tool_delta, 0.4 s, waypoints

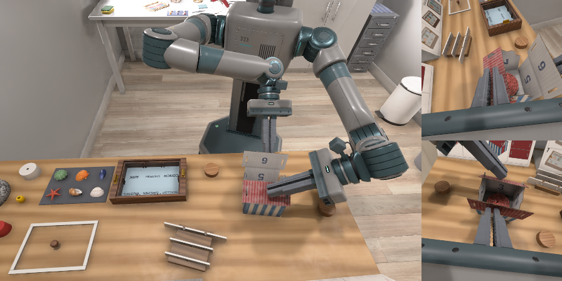R 192 560 441, 1 65 -76, -100 0 -1, 6. L 180 555 311, -77 64 6, 8 0 100, 6. Base. Camera 667, 2 75 66, 100 -2 0

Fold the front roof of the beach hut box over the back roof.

R544506539499500500502 L498500502500499500502 B500500500
